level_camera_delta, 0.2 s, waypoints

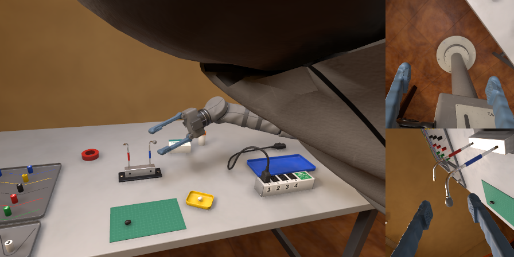R -96 376 739, -81 27 -52, 38 92 -11, 60. L 157 96 336, 0 100 0, 59 0 81, 124. Camera 530, 2 40 91, 100 -4 0

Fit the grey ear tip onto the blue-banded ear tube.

R529477502 L500500500
